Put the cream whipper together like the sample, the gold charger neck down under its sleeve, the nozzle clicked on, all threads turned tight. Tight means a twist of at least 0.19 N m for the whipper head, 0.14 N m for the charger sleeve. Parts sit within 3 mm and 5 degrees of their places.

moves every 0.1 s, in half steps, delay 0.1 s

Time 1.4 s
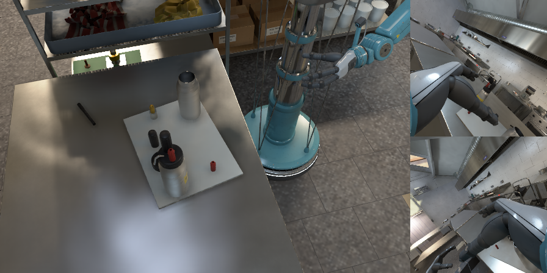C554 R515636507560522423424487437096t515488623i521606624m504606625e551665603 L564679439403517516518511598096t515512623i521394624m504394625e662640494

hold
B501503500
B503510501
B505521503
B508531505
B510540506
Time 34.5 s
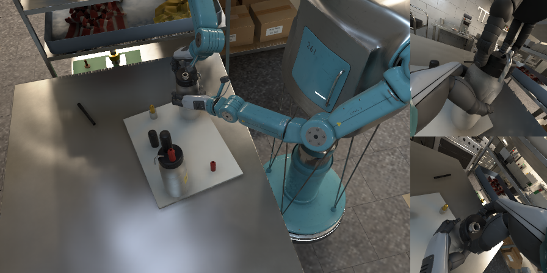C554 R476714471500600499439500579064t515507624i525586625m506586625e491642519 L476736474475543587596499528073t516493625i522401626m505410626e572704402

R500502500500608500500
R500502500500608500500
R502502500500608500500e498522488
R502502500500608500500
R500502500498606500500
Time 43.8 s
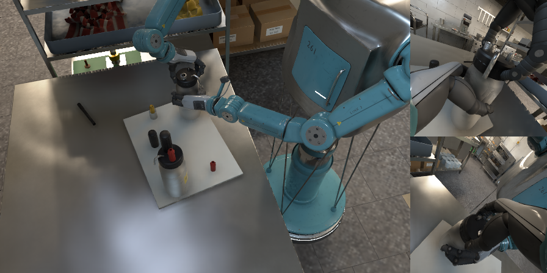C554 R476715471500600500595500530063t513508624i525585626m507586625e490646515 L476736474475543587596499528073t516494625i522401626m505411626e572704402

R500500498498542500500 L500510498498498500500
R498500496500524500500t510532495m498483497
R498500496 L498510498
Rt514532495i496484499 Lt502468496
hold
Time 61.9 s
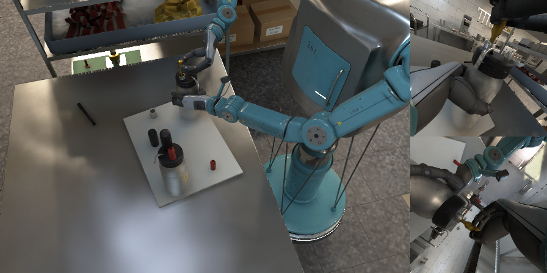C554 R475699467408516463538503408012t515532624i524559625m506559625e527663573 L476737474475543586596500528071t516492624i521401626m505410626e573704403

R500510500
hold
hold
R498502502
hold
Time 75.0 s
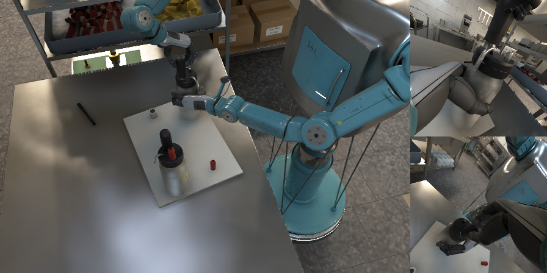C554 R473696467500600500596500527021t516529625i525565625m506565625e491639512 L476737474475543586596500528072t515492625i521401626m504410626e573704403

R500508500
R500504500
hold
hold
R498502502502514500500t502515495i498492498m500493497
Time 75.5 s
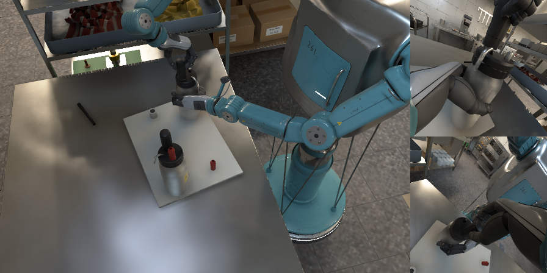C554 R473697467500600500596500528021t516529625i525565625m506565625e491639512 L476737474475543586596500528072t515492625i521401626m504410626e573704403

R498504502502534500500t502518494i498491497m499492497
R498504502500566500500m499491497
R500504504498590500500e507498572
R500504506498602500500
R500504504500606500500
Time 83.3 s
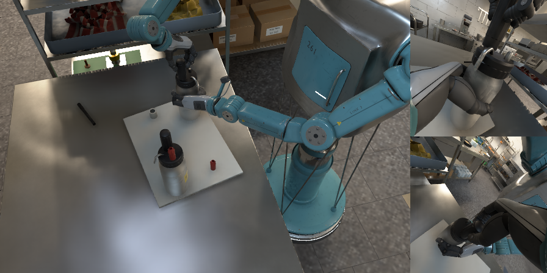C554 R474698467500600500584500554025t515524625i524565626m507563626e491639508 L476737474475543586596500528072t516492625i521401626m504410626e572704402

Rt501511497i499493498m500497498
Rt501518495i499491497m499495497
R498502500500502500500t501518495m499494498
R500502500500514502500i499491498m500494498e500494504
R500502500500534502500t502516496m500494498
R500502500500568500500i498491497
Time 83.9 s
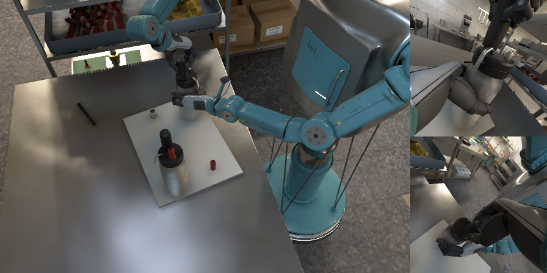C554 R474698467500600500587500550021t514527624i524563626m506562625e491639509 L476737474475543586596500528072t516492625i521401626m504410626e572704402

R498502500500596500500e504506558
R498502500498608500500t504518495i498491497m500493497
R498502500498612500500t504521494i498489497m500492497e513500591
R498502500498612500500t504523493i498488496m500491496
R498502502500612500500e528494599
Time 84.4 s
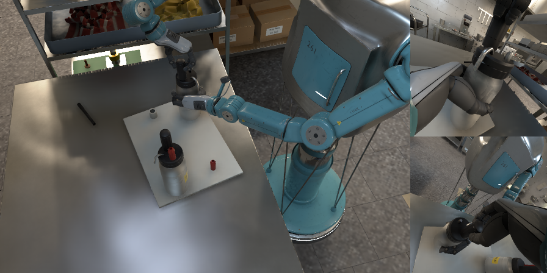C554 R473698467499600500595501469021t514527624i524563625m506562624e492640525 L476737474475543586596500528072t516492625i521401626m504410626e572704402

R498502502498612500500
R500502502498610500500t505523493
R500502502498604500500e541488578 Le500500498
R498502502500596500500
R500502502500586502500e531478541
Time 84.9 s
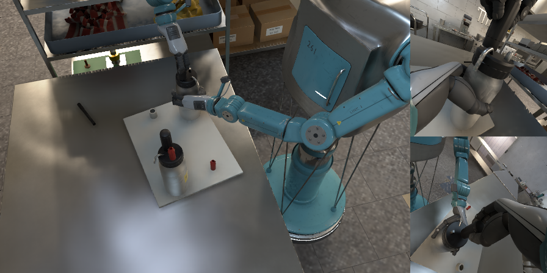C554 R473698467500600501524501403020t514527624i524562625m507562624e501638548 L476737474475543586596500528072t516492625i521401626m504410626e572704402

R502502502498578502500
R502502502498572500500
R502502502500572500500e507512514
R502502500500578500500e498526504
R500502500500584500500t506522493
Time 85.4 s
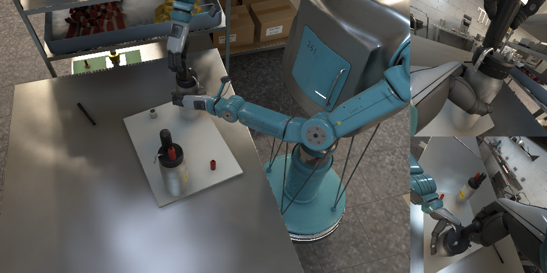C554 R473698467500600501453501412020t514527624i524562625m507562625e507635556 L476737474475543586596500528072t516492625i521401626m504410626e572704402

R500502500500590502500
R502502500500600502500
R502500500500606502500
R502500500500610502500e454486402
R502500498500612502500
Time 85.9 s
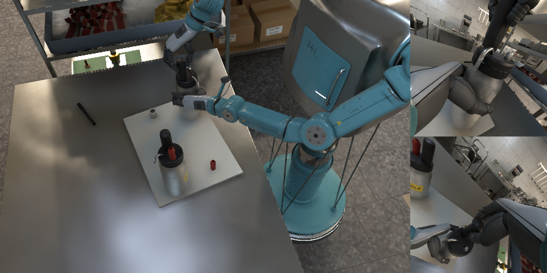C554 R473698468500600500402500479020t515527624i524563625m507562625e500636545 L476737474474543586596500528072t516492625i521401626m504411626e572704402

R502500498500612500500e466494393
R502500498502612500500e478478393
R502500498502612500500e490460398
R502500498502598500500e499460416 Le502504504
R500500498502576500500e502472440
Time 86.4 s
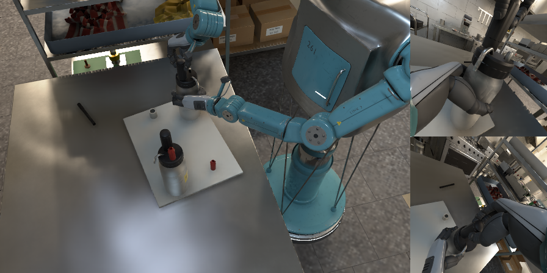C554 R473698468500600500432500574021t515527624i525563625m507562625e492631518 L476737474474543586596500528072t516492625i521401626m504410626e572704402

R500500500502546500500
R500500500500518500500
R500500500500504500500t505515496i498490497m499494498
hold
Rt504514496
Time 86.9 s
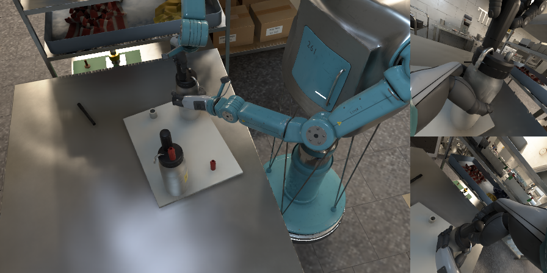C554 R474698468500600500465500594021t516527624i525563625m507562625e492628510 L476737474475543586596500528072t516492625i521401626m504410626e572704403

Rt501507498i499495498m500497499
R500498500t499500500i500499500m501501500
Rt499499500i500501500m501502500
Rt499499500i500501500m500502500
Rt500498500i500502500m500502500
Rt500497500i500503500m500503500
R498500500500490500500i500503500m500503500
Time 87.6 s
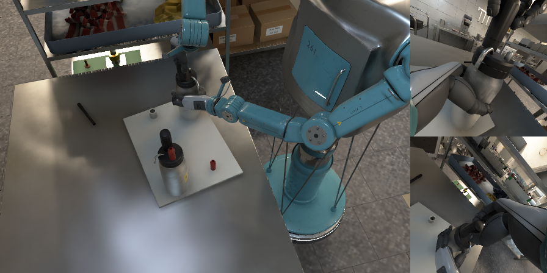C554 R474698468500600500465500594027t516524624i525567626m507565625e493628510 L476737474474543586596500528072t516492625i521401626m504410626e572704403

R498502500500474500500t500499500i499503500m500503500
R498502500500450500500t499501500m500503500
R498500500500420500500e506486546
R498500502500402500500
R500500502500398500500e515492581
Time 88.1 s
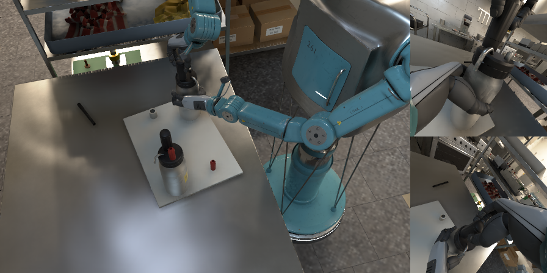C554 R473698467500600501426499567031t515524624i524570626m507569625e493626516 L476737474475543586596500528072t516492625i521401626m504410626e572704403

R500500500500398500500
R498500498500396500500
R498500500500396498500
R498500502500398498500
R498500500500400500500
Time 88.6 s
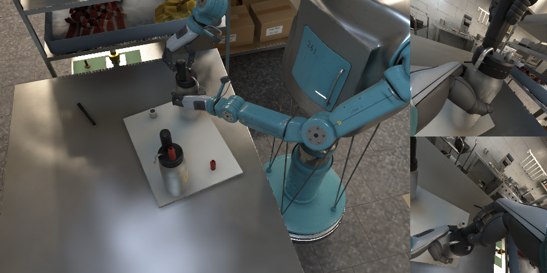C554 R473698467500600501403500477031t515524624i524570626m507569625e499628541 L476737474475543586596500528072t516492625i521401626m504410626e572704403

R498502500500406500500
R498502500500412498500
R498500500500420498500
R496500500500426500500
R496500500500428500500e496520500
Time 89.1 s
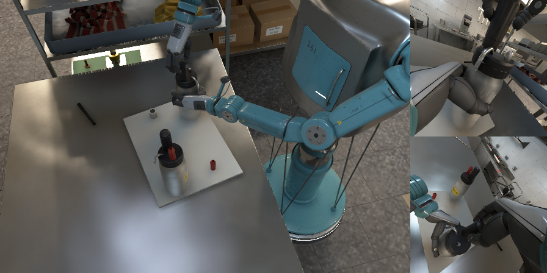C554 R473698467500600501450501413031t515524624i524570626m507569625e506633555 L476737474475543586596500528072t516492625i521401626m504410626e572704403

R498500500500426500500e488540496
R500500500500424500500e483546483 Le500502502
R500500500500414500500
R500502498500402500500
R500500496500396500500
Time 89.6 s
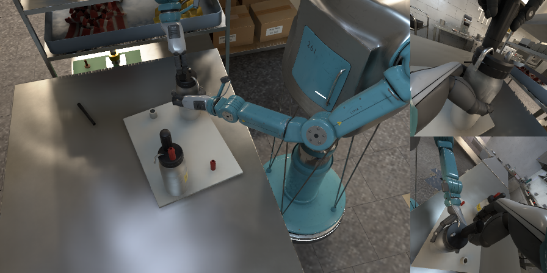C554 R473698467499600501521501402031t515524624i524570626m507569625e503641551 L476737474475543586596500528072t516492625i521401626m504410626e572704403

R502500498500396500500
R502500500500396500500e463502411
R500502500502396500500
R500502498502396500500e476494403
R500502500502396500500
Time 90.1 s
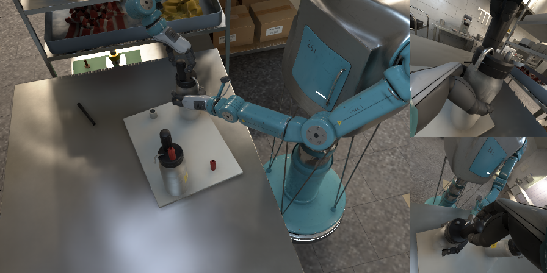C554 R473698467500600500593500462031t515524624i524570626m507569625e493643530 L476737474475543586596500528072t516492625i521401626m504410626e572704403

R500498502502396502500e489486418
R500500502502396502500
R498500500502416502500e500478448
R498502500502442502500
R498500502502468502500
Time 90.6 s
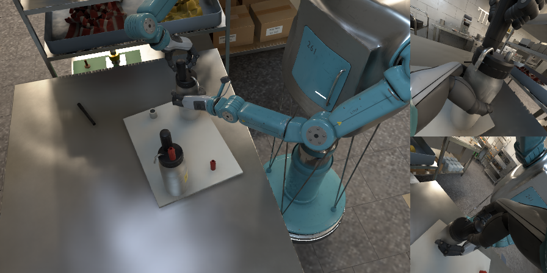C554 R474698467500600500589500545031t515523624i524570626m507569625e490641510 L476737474475543586596500528072t516492625i521401626m504410626e572704403

hold
hold
R498500502t500501500i500497499
R498498502t500505500i500493499m500496500
Ri500494500
Rt500502500i500496500m500496500
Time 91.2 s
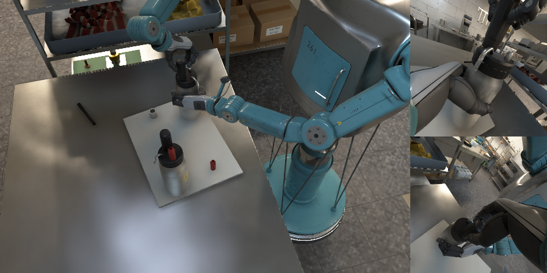C554 R473698467500600500584500554028t515525624i524567625m507569625e491640508 L476737474475543586596500528072t516492625i521401626m504410626e572704403

Rt500499500i500501500m500496500
Rm500496501
Rm500496501
Rt500505499i499497499m500499499
Rt501511498i499494499m500497498
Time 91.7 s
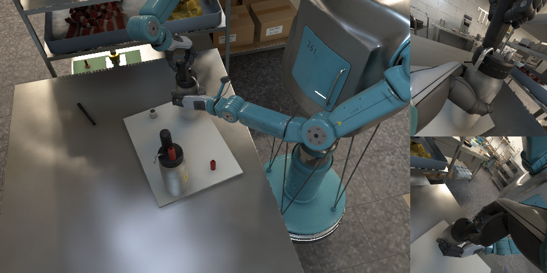C554 R474698467500600500585500553025t515525625i524566625m507563626e491639508 L476737474475543586596500528072t516492625i521401626m504410626e572704403

R500502500500502500500t501512498
R500502500500516500500t501512497i499495499m499495498
R500502502500534500500t501513496i499494498m499494497e499500514
R498504502500566502500t502515496i499493498m499493497
R498502500498596502500t502516496i499492498e502502558
R498502500498610500500t503519495m500493497
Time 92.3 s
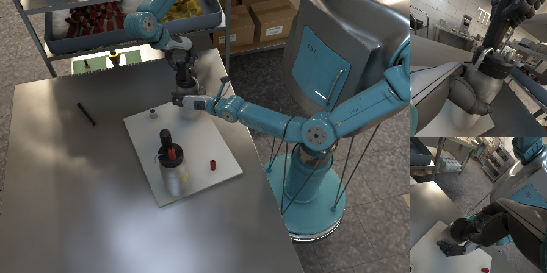C554 R473698467499600501596501529022t514527624i524564625m506563625e491640512 L476737474475543586596500528072t516492625i521401626m504410626e572704403

R498502502498612500500t503521494i499490497m500492497
R498502502498612500500m500491497e522498601
R498502502498612500500
R498502502498612500500
R498502502498610500500e541490592
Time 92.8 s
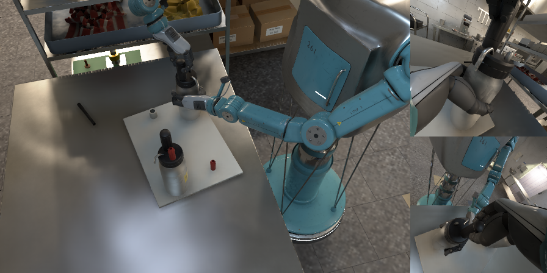C554 R473698467499600501574501433021t514528624i524564625m506563625e495640535 L476737474475543586596500528072t516492625i521401626m504410626e572704403

R500502502498604500500
R500502502498596500500e540478559
R500502502498588500500
R500502502500580500500
R502502502500576500500t505521493i498489496
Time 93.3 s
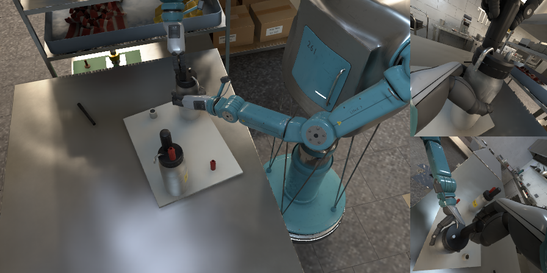C554 R473698467500600501491501400021t514528624i524564625m506563625e505636553 L476737474475543586596500528072t516492625i521401626m504410626e572704403

R502502502500576502500e507514514
R502502502500578502500e498528504
R500502502500580502500
R500502500500588502500
R500500500500600500500
